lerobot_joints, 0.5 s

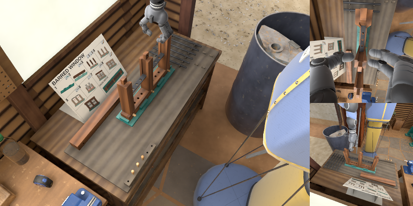R joints 104 44 -116 110 -71 1 -19, 732 -272 387, 4 -1 -100, -99 13 -5, 36, tips 0 -30 158, 15 29 160, -15 29 160. Torso joints 931. Base. Camera 345 605 1239, 22 -51 -83, -91 -41 0
{"j1.pos": 103.9, "j2.pos": 44.3, "j3.pos": -116.2, "j4.pos": 109.6, "j5.pos": -70.6, "j6.pos": 1.1, "j7.pos": -19.1, "grip.pos": 24, "thumb_x.pos": 0.0, "thumb_y.pos": -30.1, "thumb_z.pos": 158.4, "index_x.pos": 15.2, "index_y.pos": 28.6, "index_z.pos": 160.4, "middle_x.pos": -15.2, "middle_y.pos": 28.7, "middle_z.pos": 160.4, "t1.pos": 931.1, "forward.pos": 0.0, "left.pos": 0.0, "turn_left.pos": 0.0}

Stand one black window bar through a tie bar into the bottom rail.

{"j1.pos": 103.9, "j2.pos": 44.3, "j3.pos": -116.2, "j4.pos": 109.6, "j5.pos": -70.7, "j6.pos": 1.2, "j7.pos": -19.1, "grip.pos": 97, "thumb_x.pos": 0.0, "thumb_y.pos": -89.3, "thumb_z.pos": 177.0, "index_x.pos": 15.2, "index_y.pos": 89.8, "index_z.pos": 178.5, "middle_x.pos": -15.2, "middle_y.pos": 90.0, "middle_z.pos": 178.6, "t1.pos": 931.1, "forward.pos": 0.0, "left.pos": 0.0, "turn_left.pos": 0.0}
